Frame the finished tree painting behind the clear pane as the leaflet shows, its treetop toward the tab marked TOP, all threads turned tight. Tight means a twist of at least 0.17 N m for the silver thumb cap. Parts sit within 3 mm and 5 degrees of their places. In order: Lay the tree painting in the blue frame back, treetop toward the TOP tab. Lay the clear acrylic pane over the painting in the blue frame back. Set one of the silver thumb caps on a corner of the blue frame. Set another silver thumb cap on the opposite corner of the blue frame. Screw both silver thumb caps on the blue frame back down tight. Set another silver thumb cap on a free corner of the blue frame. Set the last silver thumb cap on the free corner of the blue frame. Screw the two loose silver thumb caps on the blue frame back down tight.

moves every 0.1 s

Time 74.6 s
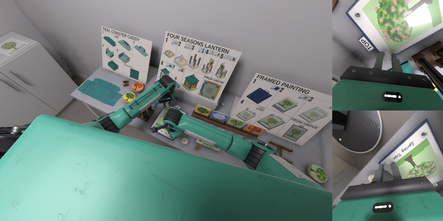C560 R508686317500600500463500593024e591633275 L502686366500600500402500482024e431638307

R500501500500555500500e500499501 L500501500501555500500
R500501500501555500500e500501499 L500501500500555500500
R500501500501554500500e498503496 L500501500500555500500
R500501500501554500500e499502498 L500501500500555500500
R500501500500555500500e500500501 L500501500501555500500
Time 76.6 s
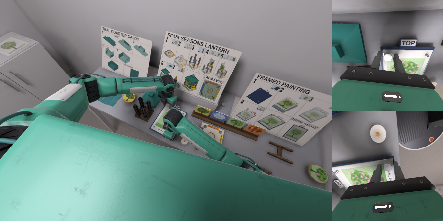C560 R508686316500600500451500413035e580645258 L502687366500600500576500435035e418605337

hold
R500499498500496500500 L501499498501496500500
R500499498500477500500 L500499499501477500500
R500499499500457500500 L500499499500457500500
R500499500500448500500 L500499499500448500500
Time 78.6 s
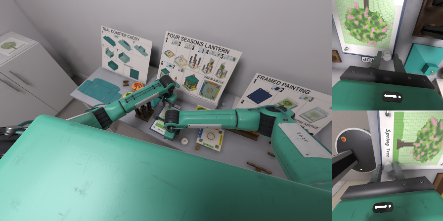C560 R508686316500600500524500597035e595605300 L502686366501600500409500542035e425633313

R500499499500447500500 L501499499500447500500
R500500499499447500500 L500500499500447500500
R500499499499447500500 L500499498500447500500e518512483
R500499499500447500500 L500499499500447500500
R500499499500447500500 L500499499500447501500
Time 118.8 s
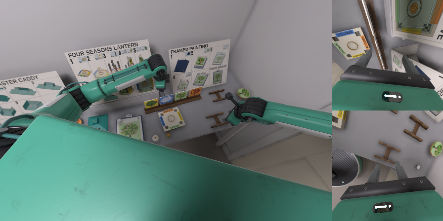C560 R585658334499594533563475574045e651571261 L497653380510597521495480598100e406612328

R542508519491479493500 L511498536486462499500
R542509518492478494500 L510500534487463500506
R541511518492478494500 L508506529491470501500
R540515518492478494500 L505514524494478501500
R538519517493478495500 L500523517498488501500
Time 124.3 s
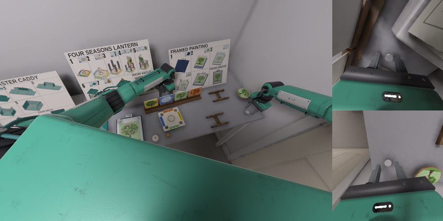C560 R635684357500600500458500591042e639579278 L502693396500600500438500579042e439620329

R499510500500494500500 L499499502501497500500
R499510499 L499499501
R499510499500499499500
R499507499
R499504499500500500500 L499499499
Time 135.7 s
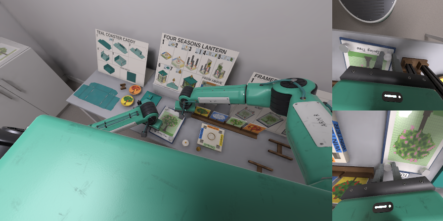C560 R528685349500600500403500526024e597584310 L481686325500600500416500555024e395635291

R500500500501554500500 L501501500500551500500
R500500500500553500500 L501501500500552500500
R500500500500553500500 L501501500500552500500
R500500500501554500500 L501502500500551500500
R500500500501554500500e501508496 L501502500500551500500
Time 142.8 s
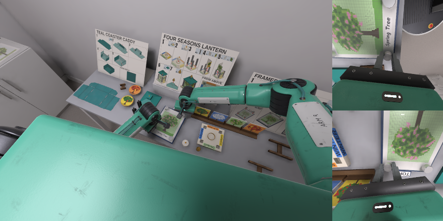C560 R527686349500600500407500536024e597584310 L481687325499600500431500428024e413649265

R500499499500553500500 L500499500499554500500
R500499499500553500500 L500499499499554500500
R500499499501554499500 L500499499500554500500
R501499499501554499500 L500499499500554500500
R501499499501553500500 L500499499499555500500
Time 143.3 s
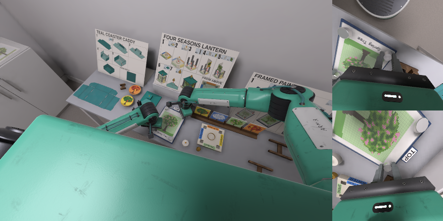C560 R527686349500600500483500599024e599589307 L481687324500600500403500523024e398640283

R501499499501553500500e502508496 L500499499499555500500
R501499500501553500500 L500499499500554500500
R500499500501553499500 L500499499500554500500
R501499499501553499500 L500499499500555500500
R500499499501554500500 L500499499500555500500
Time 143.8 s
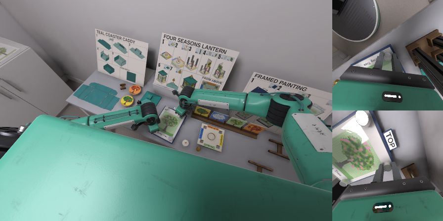C560 R527686349500600500575500566024e600594304 L481687324500600500472500596024e392629299

R500499499501554500500 L501499499500554500500
R500499499501553499500 L501499500500554500500
R500499499501553500500 L501499500500554501500
R500499499501553500500e499511494 L501499500500554501500
R500499499500553500500 L501499499500554500500
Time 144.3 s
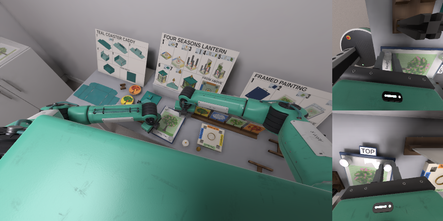C560 R528686349500600500595500469024e601601300 L481687324500600500569500573024e390619311

R500499499500553500500 L501499499499554500500
R500498499500553500500 L501499499499554500500
R500498499500553500500 L501499499500554500500
R500499499501554500500 L501499499500555500500
R500499498501554500500 L501499499500555500500
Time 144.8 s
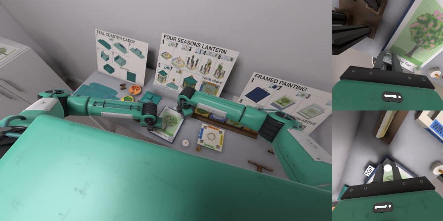C560 R528686349500600500532500405024e600610294 L481687324500600500599500487024e391610320

R500498498500549500500 L501499499500554500500
R499498499500530500500e497506497 L501499499500554500500
R499498499500510500511 L501499499500550500511
L501499499500531500500
hold
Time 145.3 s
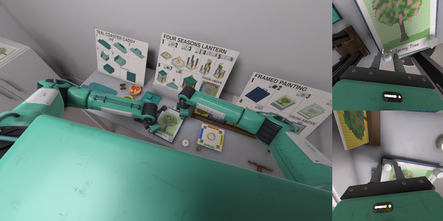C560 R527685349500600500485500401035e599613292 L481687324500600500551500414035e393602328

L501499499500501500500
R501500499500496500500 L501499499500496500500
R501500499500477500500 L501499499500477500500
R501499499500457500500 L500499500500457500500
R501499499500449500500 L500500499500448500500
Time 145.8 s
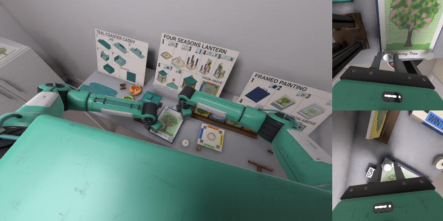C560 R527686349501600500530500405035e599610294 L481687325500600499583500444035e392605325

R500499499500447501500 L500500499501447500500
R500499499499447501500 L500499499501447500500
R501499499500447500500 L500499499500447500500
R501499498500447500500 L501499499500447500500
R501499498500447500500 L500499499501447501500
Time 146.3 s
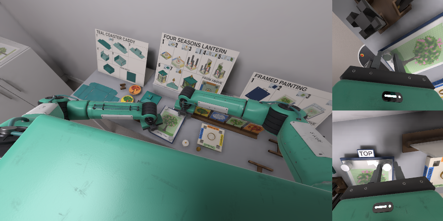C560 R528686349500600500597500476035e601602299 L481687325500600500591500542035e390614316

R500499499500446500500 L500499499501447501500
R500499499499446500500 L501500498500447500500
R500499500499447501500 L501500499500447500500
R501499499499447501500 L500499499501447500500
R501499499500447500500 L500499499501447500500
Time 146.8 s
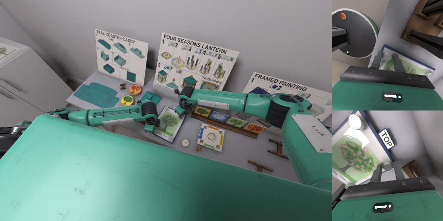C560 R527686349500600500570500571035e600595303 L481687324500600500510500599035e390623306

R501499499500447500500 L501499499500447500500
R501499498500447500500e497485508 L501500499500447500500
R501499499500447501500 L501500499501447501500
R500499499499447501500 L500499499501447501500e509517479
R500499499499447500500 L500499499501447500500
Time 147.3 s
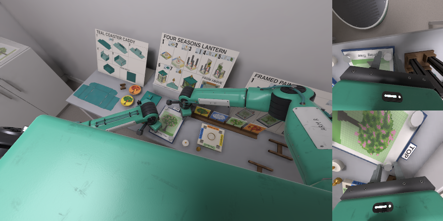C560 R527686349500600500486500599035e599588307 L481687325500600500427500568035e394633294

R500499499500447500500 L500499499500447500500
R501499499500447500500 L500499498500447500500
R501499498499447500500 L501500498501447501500
R500499499499447500500 L501500499501447501500
R501499499500447500500 L501499499501447500500
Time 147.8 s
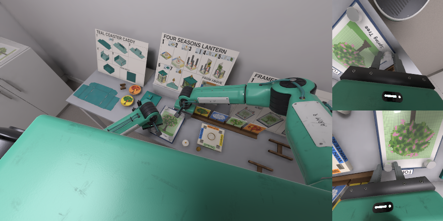C560 R527686349501600500404500530035e597583310 L481687325500600500407500462035e403643277

R500499499500447501500 L500499499501447500500
R500499499499446500500 L500499499500447500500e529514469
R501499499499447500500 L501499499500448500500
R501500499500447500500 L501500499501448501500
R500500499500450500500 L501500499501451501500
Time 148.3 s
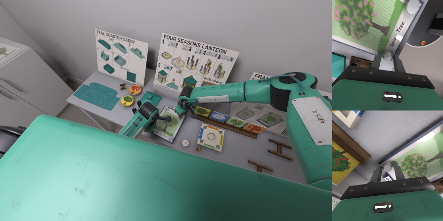C560 R527686349500600500425500434035e595580312 L481687324500600499483499401035e420652258

R500498499500469500500 L501499499501470501500e523505485
L500499499501490501500
hold
R500500499500500500465 L500499499500500500465
L501499499
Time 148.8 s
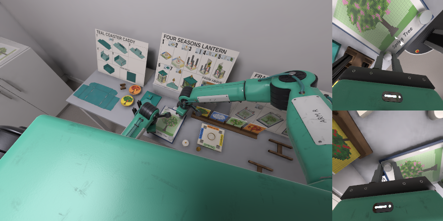C560 R528686349500600500438500421025e595579312 L481687324500600500502500400024e425653253

L501499499
hold
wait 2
R500499498500523500500 L501499500500524500500
R500499499500546500500 L501499500500547500500e465492531
R499499499500553500500 L501499500500554499500
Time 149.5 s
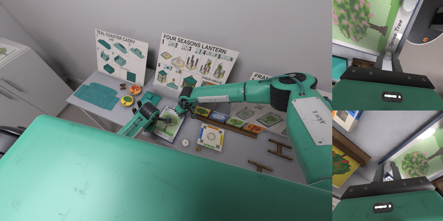C560 R528686349500600500410500456024e595580312 L481687325499600500458500409024e418651260

R499499499501553500500 L500499500500555499500
R500499499501553500500 L500499499500555500500
R500499499501554500500 L500499499500555500500e471482539
R500499499501554500500e501506498 L500499499499555500500
R501499499500553500500 L500499499499555500500
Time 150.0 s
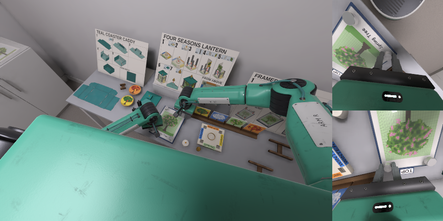C560 R527686349500600500416500555024e597584310 L481687324500600500400500492024e401642279

R501499499500553500500 L500499499499555500500
R501499500500553499500 L499499499500555500500
R501499500501553499500 L499499499500554500500
R501499499501553499500 L499499499500554500500
R501499499501553500500 L499499499500555501500
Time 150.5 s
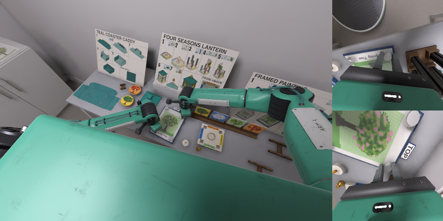C560 R527686349500600500493500600024e599589307 L481687324500600500435500576024e393631295

R501499499501554500500 L499499499500555501500
R501499499501554499500 L499499499500555501500
R501499499501553499500e500509495 L499499499499554501500
R500499499501553500500 L499499499499554500500
R500499499501553500500 L500499499500555500500
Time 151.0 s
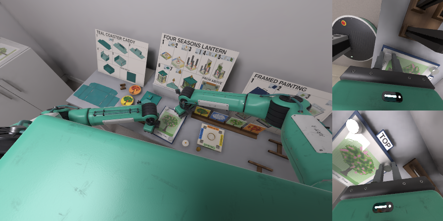C560 R527686349500600500587500549024e600596303 L481687324500600500543500590024e390621308

R500499499501553499500 L500499499500555500500
R500499499501553499500 L500499499500554500500
R499499499501553500500 L501499499500554500500
R499498499501553500500e499512494 L501499499500554500500
R499498499500553500500 L501499499500554500500
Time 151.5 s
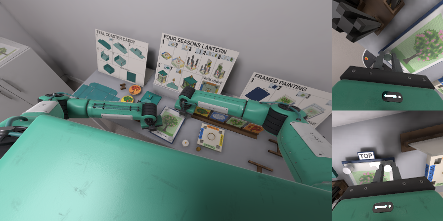C560 R528686349500600500587500450024e601603299 L481687324500600500600500508024e390612318

R498498499500553500500 L501499500500554501500
R498498498500553500500 L501499499500554501500
R498498498500553500500 L501499499500554500500
R498498498501553500500 L502499499500554500500
R498498498501550500500e496512492 L502499499500554500500
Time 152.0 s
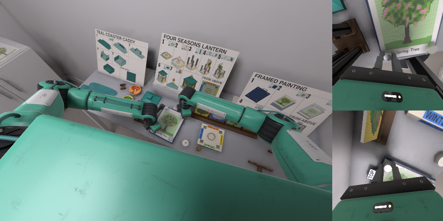C560 R528686349501600500503500400024e600611294 L481687324500600500557500418024e393603327

R498498498500531501500 L502499499500554500500
R498499499500510501511 L502499499499551500511
L502499499499531500500
L501499500500510500500
hold
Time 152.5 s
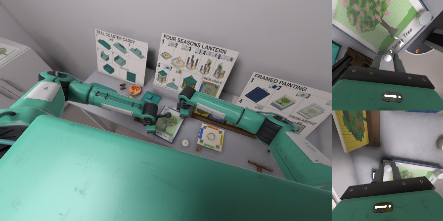C560 R528686349500600500485500401024e599613292 L481687324500600499501499400035e395597332

L500499499
hold
hold
hold
R501499499500496500500 L500499499500496500500
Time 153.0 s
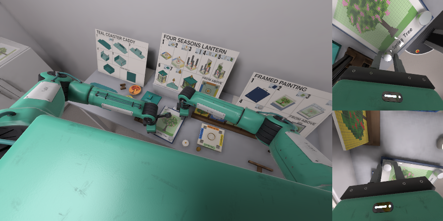C560 R527686349500600500486500401035e599613292 L481687324500600499502499400035e396597332

R501499499500477500500 L500499499500477500500
R501499499500457500500 L501499499501457500500
R500499499500448500500 L501500499501449500500
R500499498500447500500 L500500499500447500500
R500499498500447501500 L500499499500447500500
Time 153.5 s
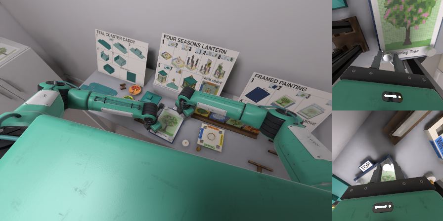C560 R527686349501600500565500424035e600607296 L481687324500600499577499436035e393604326

R501499499500447501500 L500499499501447500500
R501499499499447500500 L501499499501447500500
R501499499499447500500 L500499499500447500500
R500499499500447500500 L500500499500447501500
R500499499500447501500 L500500499501447501500
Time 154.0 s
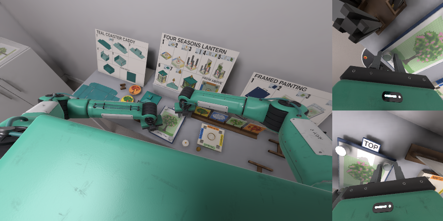C560 R527686349500600500599500517035e600600301 L481687324500600499595501532035e391612318

R501499499500447501500 L501499498501447500500
R501499499500446500500 L501499499501447500500
R501499499500446500500 L501499499500447500500
R501499499499447500500 L500499499500447500500
R500499499499447500500e496487508 L500500499501447500500
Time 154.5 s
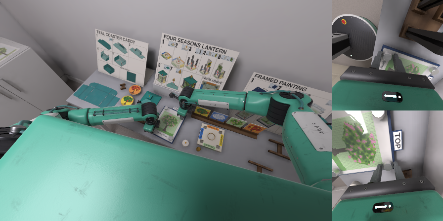C560 R527686349501600500536500593035e599593305 L481687325500600499521500598035e390621308

R500499499500447501500 L501500499501447501500
R501499498500447501500 L501499499500447500500
R501499499499447500500 L500499499500447500500
R500499499499447500500 L500499498501447500500
R500499499500447500500 L500499499501447501500
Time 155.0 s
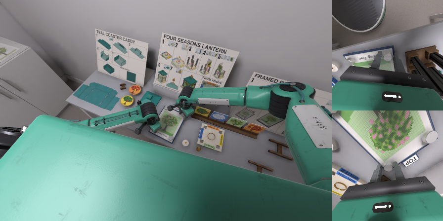C560 R527686349500600500439500579035e598586308 L481687324500600500427500569035e393631295

R501499498500447500500 L501499499500447500500
R501499499499447500500 L501500499500447500500
R501499499499447500500 L501500499501447501500
R500499499500447501500 L500499499501447501500e518517473
R500499499500447501500 L500499499501448500500
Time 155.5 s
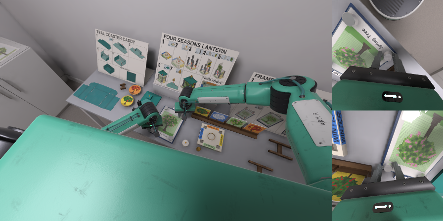C560 R527686349500600500401500489035e596582311 L481687325500600500404500473035e401642279

R501499499500447500500 L501499499501448500500
R501499499500447500500 L501500498500447500500
R500499499499450500500 L500500498500450500500
R500499499499469500500 L500499499501470501500
R500499499500490500500 L501499500501491501500
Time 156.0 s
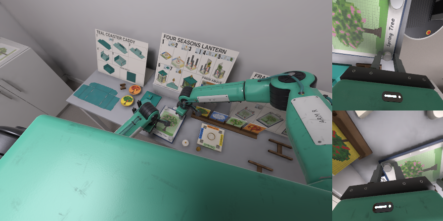C560 R527686349500600500438500422035e594579312 L481687325500600499451500413035e414650263

L501499500
R500499499500500500465 L500499499500500500465
L500499499
hold
hold
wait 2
